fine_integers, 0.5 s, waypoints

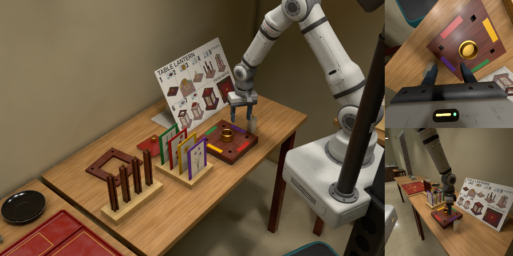R 499 153 111, 1 1 -100, 23 97 1, 56. Base. Camera -717 1010 1193, 70 -37 -61, -46 -89 0
49889,15343,11136,3620,31159,107,5638,0,0,0

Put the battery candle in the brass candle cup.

52010,7579,11484,8092,30341,54,5638,-2,0,0
